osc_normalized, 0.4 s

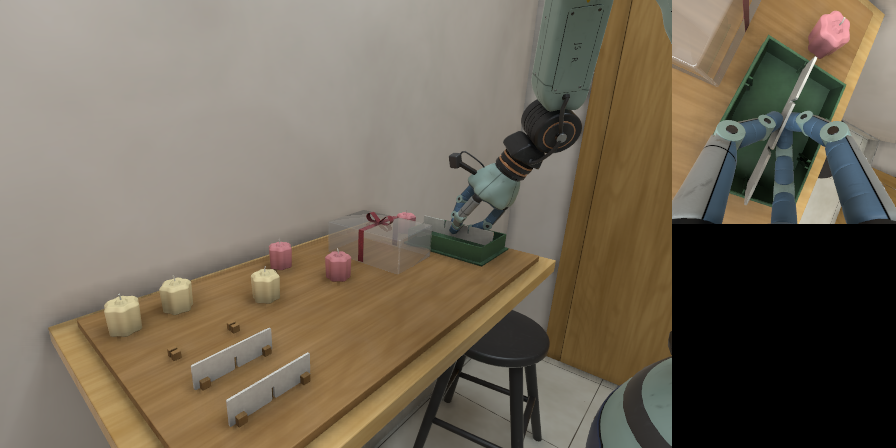R 394 -290 836, 55 7 -83, 7 -100 -4, 0, tips 0 -9 147, 6 4 146, -6 4 146. Base. Camera -7 412 1086, 71 -64 -30, -67 -74 0

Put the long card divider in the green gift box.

[-0.003, -0.001, -0.089, 0.000, 0.000, 0.000, 1.00, 0.006, 0.001, -0.002, 0.001, 0.000, 0.011, -0.007, -0.002, 0.006, 0.000, 0.000, 0.000]
